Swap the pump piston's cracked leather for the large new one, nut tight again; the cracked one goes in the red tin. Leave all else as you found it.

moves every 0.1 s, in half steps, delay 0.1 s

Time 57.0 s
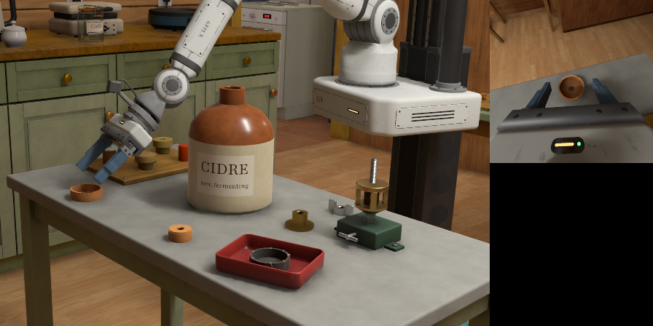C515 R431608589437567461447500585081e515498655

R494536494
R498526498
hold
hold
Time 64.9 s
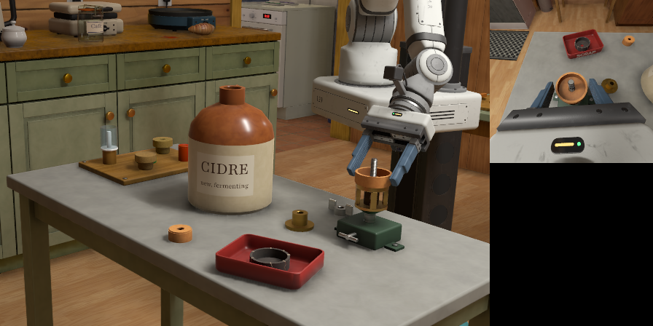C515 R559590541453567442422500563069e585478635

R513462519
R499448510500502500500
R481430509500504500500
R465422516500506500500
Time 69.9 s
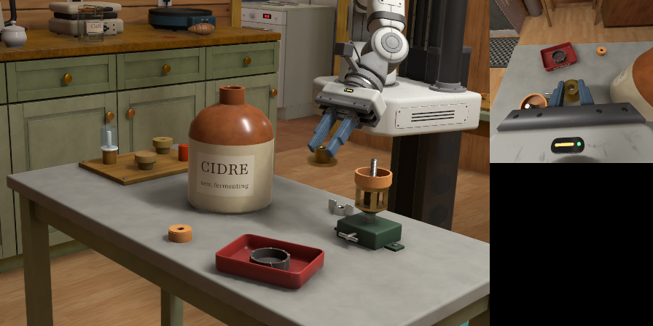C515 R540579550450567446426499568026e575470642

R576434467500494500500
R576466467500494500500
R570496470498492500500
R543522481
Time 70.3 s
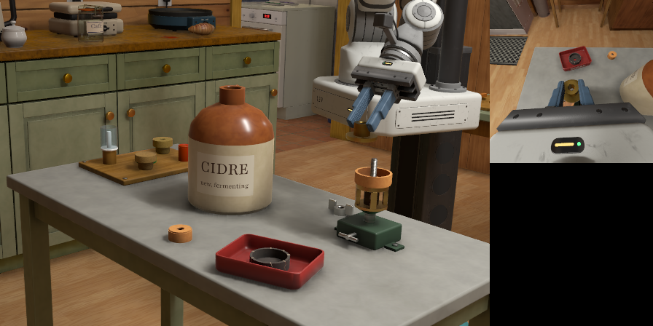C515 R555569543452567444423499564026e582465646

R519530489500496500500
R504524498
hold
hold
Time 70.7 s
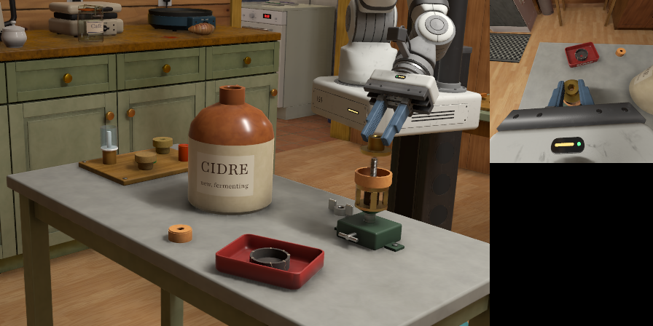C515 R559574541453567442422500562026e585469643

hold
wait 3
R498506500
R498512500
R498516500
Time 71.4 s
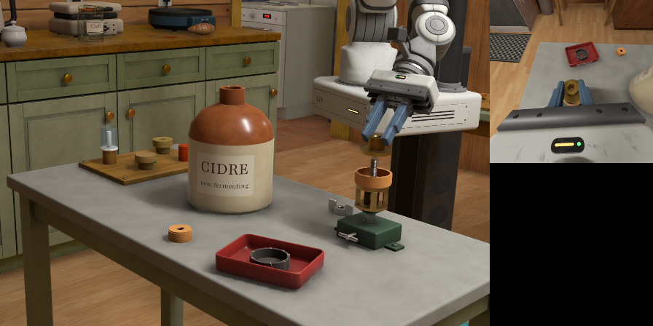C515 R559574541453567442422500562026e585469643

R500514500
R500508500
hold
hold
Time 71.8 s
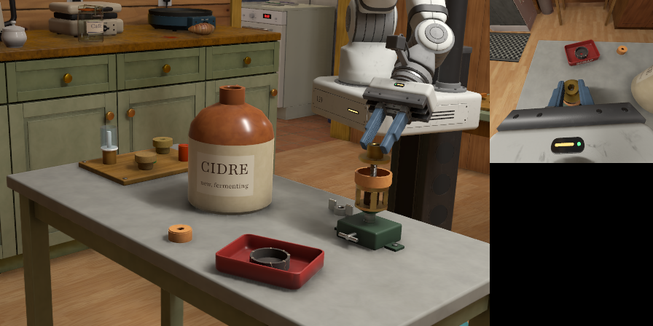C515 R559577541453567442422499562026e585471641

R500510500
R500520500
R500530500
R500532500
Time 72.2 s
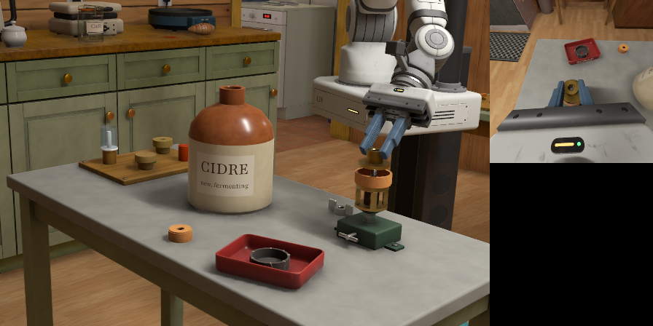C515 R559580541453567442422499562026e585472640

R500526500
R500518500
R502510500
hold
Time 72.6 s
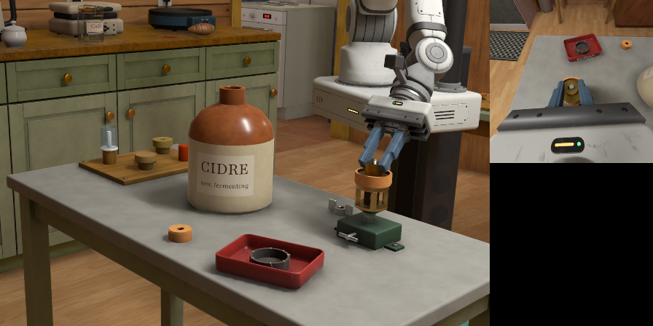C515 R559585541453567442422499562026e585475637

hold
hold
R500500500
R500502500
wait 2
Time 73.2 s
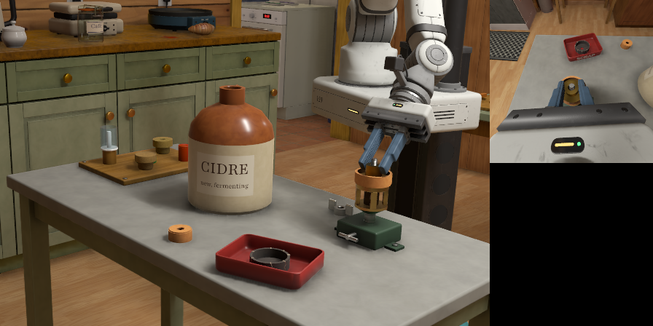C515 R559586541453567442422500562026e585476637

R500504500500500500510
hold
hold
hold
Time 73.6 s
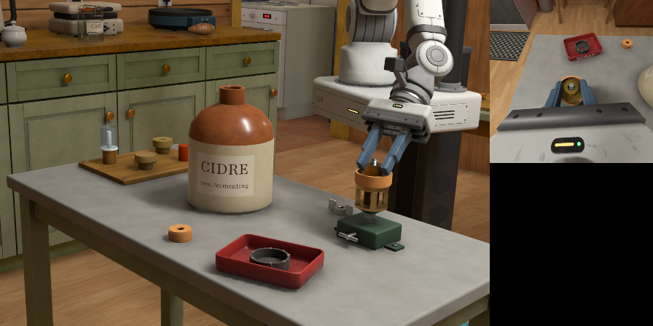C515 R559586541453567442422500563036e585476637

hold
hold
R500488500500500500538
R500472500
R502458498
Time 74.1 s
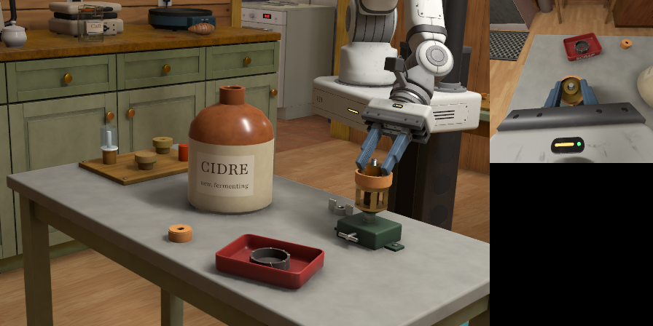C515 R559586542453567443422499563036e585476637

R508448495498498496500
R504450506509502491500
R493452518517504485500
R490466531525506480500
